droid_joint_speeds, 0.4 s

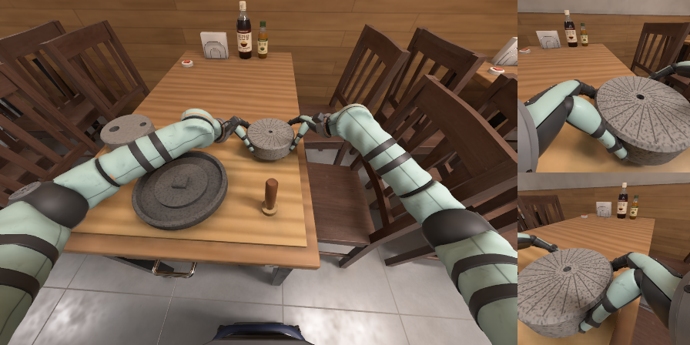R joints 69 41 -29 77 86 -61 58, 721 -92 58, -5 70 -71, 100 6 -1, 81, tips 9 -16 101, 15 93 103, 4 89 105. L joints 81 44 -54 84 66 -48 93, 713 20 59, 6 -70 -71, -100 -8 0, 81, tips 9 16 100, 15 -92 103, 4 -90 105. Torso joints 93. Base. Head 0 31. Camera 271 -1 440, 62 0 -79, 0 -100 0

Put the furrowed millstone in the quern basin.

[0.05, 0.01, -0.02, 0.26, -0.15, -0.15, 0.41, 0.01, 0.006, 0.008, 0.002, 0.002, -0.007, 0.001, 0.000, 0.000, 0.000, 0.00, 0.24, 0.06, 0.27, 0.17, -0.11, 0.04, 0.02, 0.005, -0.009, -0.003, 0.004, 0.006, -0.001, 0.000, 0.000, 0.000, -0.001, 0.000, 0.000, 0.000, 0.00, 0.00]
